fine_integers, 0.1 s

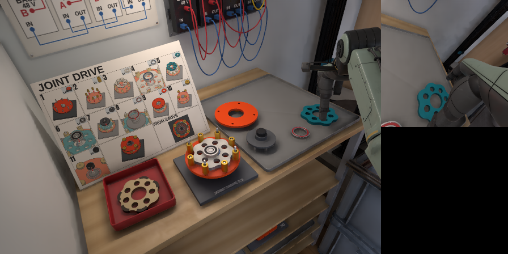R 540 -360 54, 1 -1 -100, 68 -73 2, 81, tips 20 -13 147, 19 122 149, 8 52 89, -13 49 80. Base. Camera 155 265 504, 72 -31 -62, -48 -87 -11
53982,-35953,5356,29073,11450,77,8129,1960,-1320,14742,1938,12210,14929,821,5229,8944,-1328,4861,8004,0,0,0

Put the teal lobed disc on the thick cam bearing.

54010,-36054,3607,29086,11456,64,8108,1965,-1329,14763,1936,12466,14856,822,5225,8904,-1327,4860,7970,11,-1,-3
